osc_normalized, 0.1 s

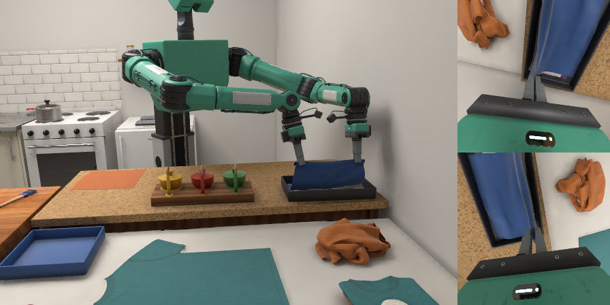R 695 50 131, 27 5 -96, 80 -56 20, 8. L 804 212 132, 16 -10 -98, -80 56 -19, 2. Base. Camera 1605 -915 503, -78 57 -25, 59 80 -3

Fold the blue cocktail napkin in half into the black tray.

[-0.050, 0.030, -0.021, 0.032, 0.038, -0.001, 0.90, -0.049, 0.031, -0.025, 0.027, 0.042, 0.001, 0.96, 0.000, 0.000, 0.000]
